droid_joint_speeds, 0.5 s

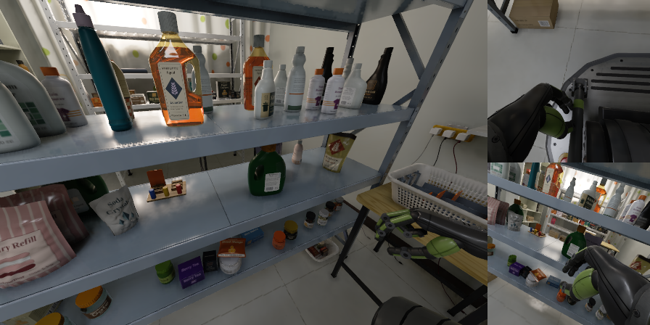R joints -34 27 105 128 119 -98 -9, 146 -432 962, 44 37 -82, 88 0 47, 17, tips 15 31 124, 23 62 125, 6 63 125, -10 40 66, -21 39 59. L joints -35 8 -7 72 17 -25 35, 60 179 320, -30 -48 -82, -74 -43 52, 17, tips 15 -30 124, 23 -62 125, 6 -63 125, -10 -41 66, -21 -39 60. Torso joints 290. Base. Head -29 29. Camera 96 -46 1286, 77 -42 -48, -48 -88 0

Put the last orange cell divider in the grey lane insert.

[0.00, 0.00, 0.00, 0.00, 0.00, 0.00, 0.00, 0.82, 0.000, 0.000, 0.000, 0.000, 0.000, 0.000, 0.000, 0.000, 0.000, 0.000, 0.000, 0.000, 0.000, 0.000, 0.000, 0.00, 0.00, 0.00, 0.00, 0.00, 0.00, 0.00, 0.82, 0.000, 0.000, 0.000, 0.000, 0.000, 0.000, 0.000, 0.000, 0.000, 0.000, 0.000, 0.000, 0.000, 0.000, 0.000, 0.000, 0.117, 0.303, 0.157, 0.00, 0.00]
